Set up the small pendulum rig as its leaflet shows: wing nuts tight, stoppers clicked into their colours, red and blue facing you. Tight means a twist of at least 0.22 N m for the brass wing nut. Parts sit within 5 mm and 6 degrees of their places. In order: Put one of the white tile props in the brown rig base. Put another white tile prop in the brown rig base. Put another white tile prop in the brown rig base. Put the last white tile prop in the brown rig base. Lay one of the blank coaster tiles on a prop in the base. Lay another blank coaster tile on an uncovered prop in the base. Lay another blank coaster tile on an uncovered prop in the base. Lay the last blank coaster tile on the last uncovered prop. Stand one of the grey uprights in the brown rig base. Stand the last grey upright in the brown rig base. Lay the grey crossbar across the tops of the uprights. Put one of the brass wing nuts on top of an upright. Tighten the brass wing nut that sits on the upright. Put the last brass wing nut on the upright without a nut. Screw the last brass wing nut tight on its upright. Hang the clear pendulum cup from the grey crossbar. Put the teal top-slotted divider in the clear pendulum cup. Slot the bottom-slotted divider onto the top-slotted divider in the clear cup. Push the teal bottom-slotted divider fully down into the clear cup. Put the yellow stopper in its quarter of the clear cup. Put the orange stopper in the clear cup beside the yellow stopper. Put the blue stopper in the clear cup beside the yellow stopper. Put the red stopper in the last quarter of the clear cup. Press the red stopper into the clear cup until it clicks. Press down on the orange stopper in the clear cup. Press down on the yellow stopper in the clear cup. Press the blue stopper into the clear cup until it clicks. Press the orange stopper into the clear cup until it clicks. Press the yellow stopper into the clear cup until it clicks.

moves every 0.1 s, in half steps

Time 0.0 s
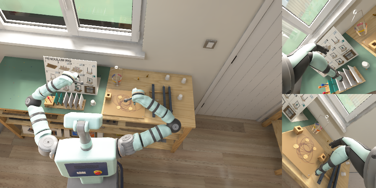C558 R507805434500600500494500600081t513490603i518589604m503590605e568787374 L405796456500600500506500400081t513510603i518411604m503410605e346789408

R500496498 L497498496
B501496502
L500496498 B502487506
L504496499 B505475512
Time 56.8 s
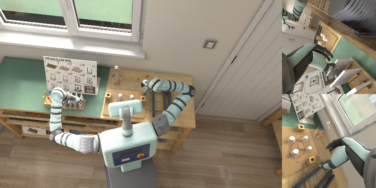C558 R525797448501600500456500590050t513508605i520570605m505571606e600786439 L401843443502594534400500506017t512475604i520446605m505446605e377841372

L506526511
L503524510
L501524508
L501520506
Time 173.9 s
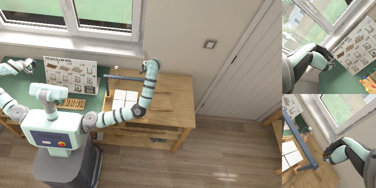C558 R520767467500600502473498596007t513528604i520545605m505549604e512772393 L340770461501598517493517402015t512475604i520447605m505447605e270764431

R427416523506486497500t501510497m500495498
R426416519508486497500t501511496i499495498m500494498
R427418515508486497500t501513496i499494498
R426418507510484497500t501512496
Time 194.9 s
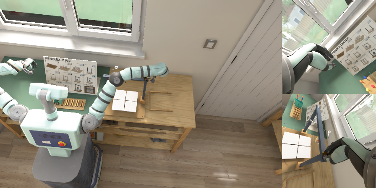C558 R527788465500600500435500576006t512532603i519549604m504551604e476751432 L339770461501598517493517402015t512475604i520447605m505447605e270764431

R497496496500602500500t502516493i499491497m500491496
R498496498500606500500t503514494i499493497m500492497
R498496498500606500500t503512496i499494498m500494498
R500496498500606498500t503510497i499495499
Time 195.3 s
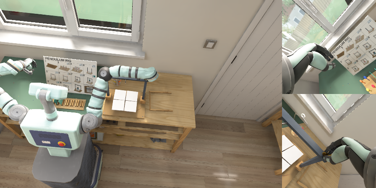C558 R526788465500600501510499599006t512531604i519549605m505551605e459755444 L339770461501598517493517402015t512475604i520447605m505447605e270764431

R500496498498606500500t502509497i500496499
R498498498498604500500t502508498m500495498
R498498498500604500500t502506498i500497499m501496498
R500498498500606500500t502505499i499499500m501497499
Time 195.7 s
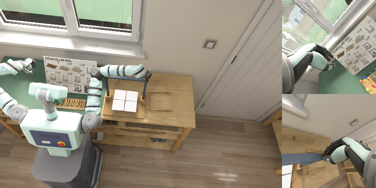C558 R526788465500600501579499561007t512530604i520549605m505551605e444768453 L339770461501598517493517402015t512475604i520447605m505447605e270764431

R500498498498606500500t502504499m500498499
R500498500498606500500t502503499
R500498500498606500500t502502499i500500499m500498499
R500498498498608502500t502501499m500498499
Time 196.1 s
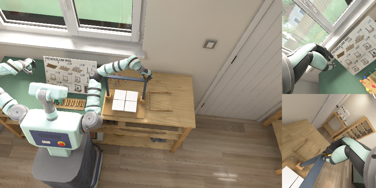C558 R526788465500600501599500485009t512529604i520550605m506552605e440779457 L339770461501598517493517402015t512475604i520447605m505447605e270764431

R502498498498608502500t503503500m500497499
R502500498498606500500t502505499i500499500
R502500498500606498500t500502499m500499499
R501498496500602500500t499500500i500501500m500501500
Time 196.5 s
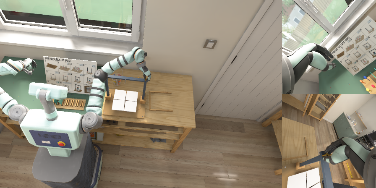C558 R526788465500600500557500418010t512529604i520549605m506553605e448775456 L339770461501598517493517402015t512475604i520447605m505447605e270764431

R501498496500566500500t499498500i500502500m500501500
R501496496500524498500t500498500i500503500m500501500
R500496498502504500500t501498500m500501500
R498498498i500502500m500501500
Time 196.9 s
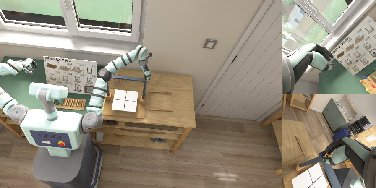C558 R526788465500600500540500408015t511526604i520552605m506555605e455770453 L339770461501598517493517402015t512475604i520447605m505447605e270764431

R497498496500498500500
R499498496500478500500m499501500
R501498496502456500500
R500498498500444500500t500499500
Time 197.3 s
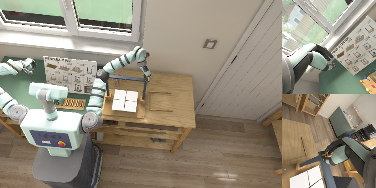C558 R527788465500600501559501419016t512526604i520553605m505556605e451773455 L339770461501598517493517402015t512475604i520447605m505447605e270764431

R498496498500446500500t500499500m500499500e463524511
R497496496500466498500i500501501
R499494496500486498500t501499500
R502480498
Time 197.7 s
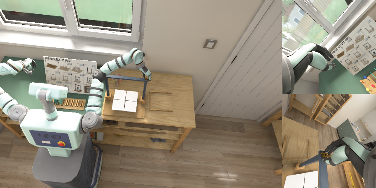C558 R526787465501600501575500434017t512525604i520554606m505555605e446777457 L339770461501598517493517402015t512475604i520447605m505447605e270764431

R500464498500496502500
R500472498500460502500i500501500
R499488496500418500500
R497496496500398498500
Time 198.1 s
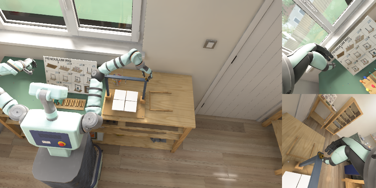C558 R526783465500600501595501470018t512524604i520555606m505555605e443776456 L339770461501598517493517402015t512475604i520447605m505447605e270764431

R499496496500396498500
R501496496500394500500
R501498496500394500500
R501498496500394498500
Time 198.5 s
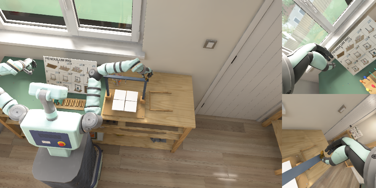C558 R526783465500600500588500548018t512524604i520555606m505555605e441770454 L339770461501598517493517402015t512475604i520447605m505447605e270764431

R501498496500394500500
R502498498500394500500
R500498498500392500500
R500498498500392502500
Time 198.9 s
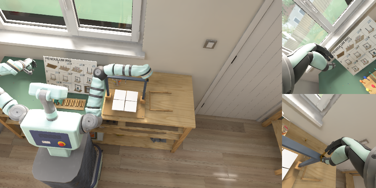C558 R526783465501600500526500597018t512524604i520555606m505555605e451756446 L339770461501598517493517402015t512475604i520447605m505447605e270764431

R500498498500392502500
R499496496500392500500
R499496496500394500500
R499498496500394500500
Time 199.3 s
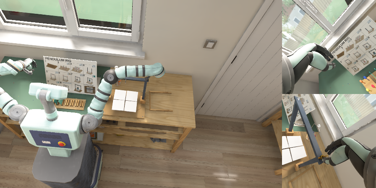C558 R526783465500600500447500585018t512524604i520555606m505555605e469748434 L339770461501598517493517402015t512475604i520447605m505447605e270764431

R499500496500398500500
R501514496500436500500
R501530496500478500500
R495524497
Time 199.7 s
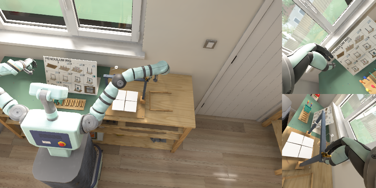C558 R527788465500600500418500558018t512524604i520555606m505555605e481751428 L339770461501598517493517402015t512475604i520447605m505447605e270764431

hold
hold
R499496496t500501500i500497500m500497500
Rt501502499i500498499m500498499
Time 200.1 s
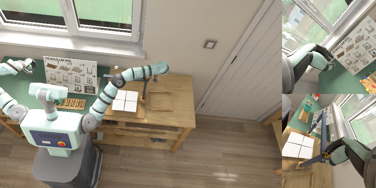C558 R526788465500600500419500558016t512525604i520554606m505554605e480751429 L339770461501598517493517402015t512475604i520447605m505447605e270764431

Rt502514496i499492498m500493497
Rt500503500i500497500m500497500
Rt500497501i500500501m500501501
Rt501510497i499495498m499494498
Rt503524489i498489495m499488494
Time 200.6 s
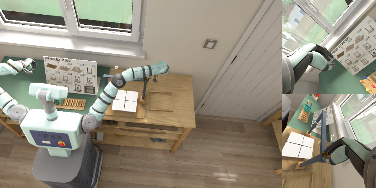C558 R526788465500600500419500558009t513529604i519550605m505551605e480751429 L339770461501598517493517402015t512475604i520447605m505447605e270764431

Rt502520491i499491496m500491495
R498496498502504500500t502519492i499490496m500489495
R498498498500540500500t501517493
R498498498500582500500
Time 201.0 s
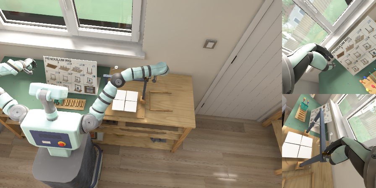C558 R527788465500600500427500568006t513531603i520548604m505551605e477751431 L339770461501598517493517402015t512475604i520447605m505447605e270764431

R498498498500602500500t502516493i498492497m499489495
R498496498500608500500e411512553
R498496498500606500500t503516494
R500498498500606500500t503514495i499493498m500490496
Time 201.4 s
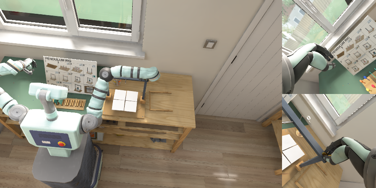C558 R526788465500600501498499600006t512531603i520548604m505551605e459753442 L339770461501598517493517402015t512475604i520447605m505447605e270764431

R500498498500606500500t502513495i499494498
R500498498498606500500t502512496m500491496
R500498498498606500500t502510497i499496499m499493497
R500498498500606500500t502508497m499494497
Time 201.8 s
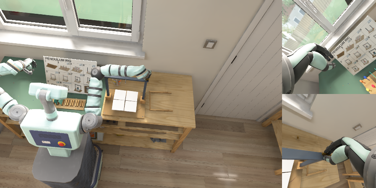C558 R526788465500600500571500570007t512530603i520548605m506551605e444765452 L339770461501598517493517402015t512475604i520447605m505447605e270764431

R500498500500606500500t502507498i499497499
R500498500498608500500t502506498
R500498498498608500500i499497499
R500498498498608500500t502508498
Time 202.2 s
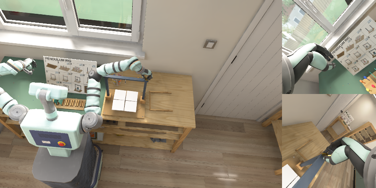C558 R526788465499600501600501497007t513529603i519548605m505550605e439777457 L339770461501598517493517402015t512475604i520447605m505447605e270764431

R500498498498606500500t502509497
R502500498500606500500t502508498m500495498
R502498498500608500500t501503499i500499499m500498499
R502498498500602500500t500499500i500501500m500501500
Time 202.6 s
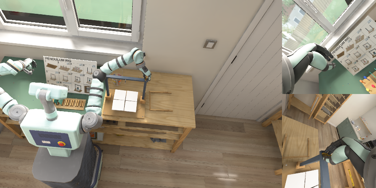C558 R526788465499600501566501425008t513529604i519549605m505551605e448774456 L339770461501598517493517402015t512475604i520447605m505447605e270764431

R501498496500566498500t500499500m500501500
Rt501498500i500502500m500501500
Ri500503500m500502500
hold
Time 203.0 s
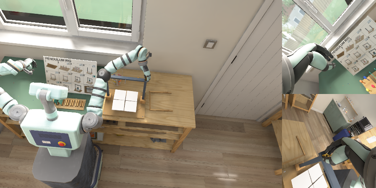C558 R526788465500600500542500409012t513527604i520551605m506553605e454770453 L339770461501598517493517402015t512475604i520447605m505447605e270764431

hold
R500478498
R500462498500494500500
R499472496500458502500t500499500i500501500
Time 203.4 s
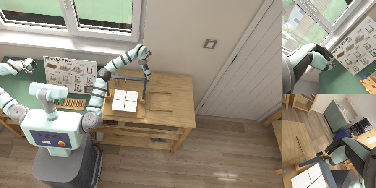C558 R526784465500600500543500410014t513527604i520552605m506554605e455768452 L339770461501598517493517402015t512475604i520447605m505447605e270764431

R499488496502418500500t500498501i500502501e440532521
R498494498500400498500e432532520
R497496496500396498500
R499496496500396498500t500499500
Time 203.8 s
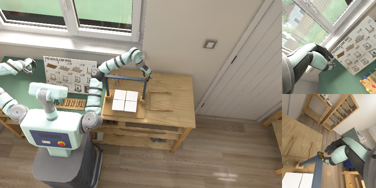C558 R526783465499600501591501459017t513525605i520554606m506554605e442773455 L339770462501599517493517402015t512475604i520447605m505447605e270764431

R501496496500396498500
R501498496500396498500
R501498496500396498500
R501498496500396500500
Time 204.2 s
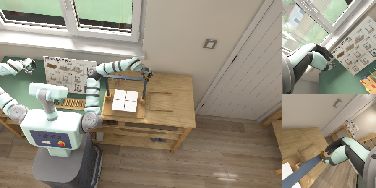C558 R526783465500600501593499536017t513524604i520554606m506554605e439768453 L339770461501598517493517402015t512475604i520447605m505447605e270764431

R499498496498396500500
R500498498500396500500
R502498498500396500500
R502498498500396500500
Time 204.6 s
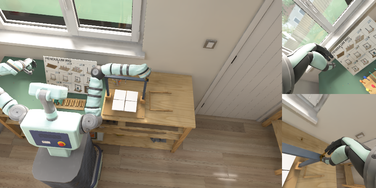C558 R526783465501600500541500591017t513524604i520554606m506554605e449754445 L339770461501598517493517402015t512475604i520447605m505447605e270764431

R500498498500396502500
R499498496500396502500
R499498496500396500500
R499498496500394500500
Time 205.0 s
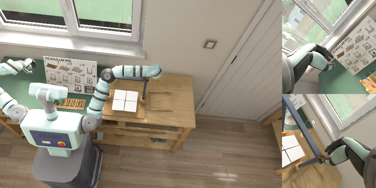C558 R526783465501600500464500593017t513524604i520554606m506554605e467747434 L339770461501598517493517402015t512475604i520447605m505447605e270764431

R499500496500402500500
R499516496500442500500
R499530496500482500500
R497522496
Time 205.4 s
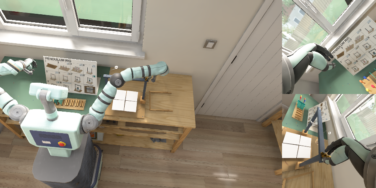C558 R527787465500600500425500567017t513524604i520554606m506554605e478749429 L340770461501598517493517402015t512475604i520447605m505447605e270764431

R495504497500500500500
hold
R500496498t500503500i500496500m500497500
Rt500504499i500496499m500498499
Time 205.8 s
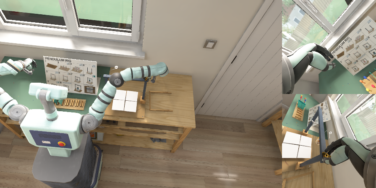C558 R526788465500600500425500566016t513525604i520553606m506554605e478750429 L339770461501598517493517402015t512475604i520447605m505447605e270764431

Rt501516495i499491497m499492497
Rt500502500i500499500m500499500
Rt501511496i499493498m500494498
R497496496t503523490i498487495m500488495
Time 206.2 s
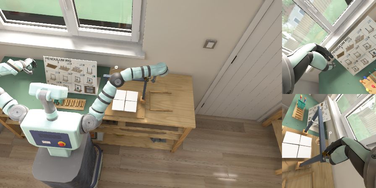C558 R527788465500600500425500567008t513529604i519549605m505551605e478750429 L339770461501598517493517402015t512475604i520447605m505447605e270764431

R497498496500508500500t504528486i498485493m499486493
R498498498500546500500t503524488i498487494m499488494
R498498498500586500500t502520491i498490496m499490495
R498496498500606500500t503516493i498493497m499491496
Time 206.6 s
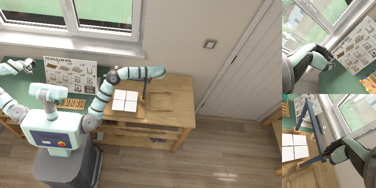C558 R526788465500600500452500588005t511531603i520547604m505551605e470749434 L339770461501598517493517402015t512475604i520447605m505447605e270764431

R498496498500610500500t504513495i498495498m499492496
R500498498500608500500t504509497i499496499m500494497
R500498498500608500500t504507498i499497499m500495498
R500496498498608500500t503506498e420554548
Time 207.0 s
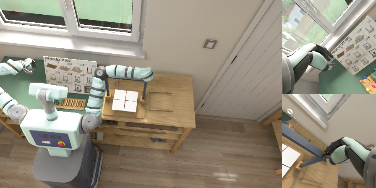C558 R526788465500600501533499594007t512531603i520548605m505551605e451755446 L339770461501598517493517402015t512475604i520447605m505447605e270764431

R500498498498610500500t503506498i499497499
R498498498498610500500
R498498498498610500500t503510497i499495498m500493497
R500498500500608500500t503511496i499494498
